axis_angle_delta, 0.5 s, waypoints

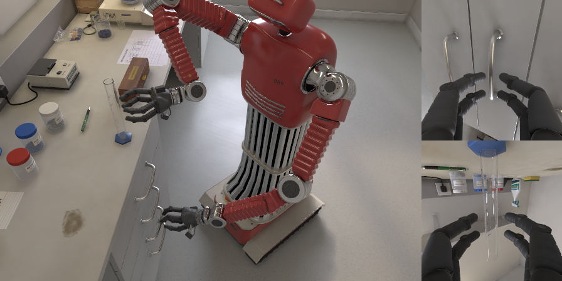R 604 -165 1034, 95 -30 0, 30 95 0, 47, tips 18 -32 146, 18 31 146, -18 31 146, -18 -31 146. L 606 -16 521, 63 -68 -38, 26 -28 93, 23, tips 18 20 146, 18 -19 145, -18 -19 145, -18 19 145. Camera 927 678 1788, -43 -53 -73, -78 63 0

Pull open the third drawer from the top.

right position: 2.6 -0.9 -0.1; rotation: 0.28 0.96 -0.02 0.7; gripper: 2.5; thumb: 0.0 1.1 -0.1; index: 0.0 -1.3 -0.2; middle: 0.0 -1.3 -0.2; ring: 0.0 1.3 -0.2
left position: 1.4 -2.4 -1.7; rotation: 0.95 -0.11 -0.31 1.0; gripper: 1.5; thumb: 0.0 -0.6 0.1; index: 0.0 0.4 0.1; middle: 0.0 0.4 0.1; ring: 0.0 -0.4 0.1
